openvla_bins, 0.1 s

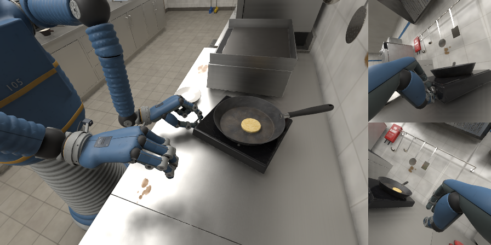R -61 122 537, 69 54 49, 72 -44 -53, 30, tips 26 46 198, 37 102 199, 8 103 199, -22 104 194. L 56 -10 831, 82 42 38, -52 83 20, 9, tips 26 -51 197, 29 -100 199, 11 -71 101, -19 -69 90. Camera 640, -10 -69 -72

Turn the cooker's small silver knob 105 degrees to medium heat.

128 128 128 128 128 128 50 128 128 128 128 128 128 128 128 128 128 128 128 127 128 128 137 134 124 0 128 128 128 128 128 128 128 128 128 128 128 128
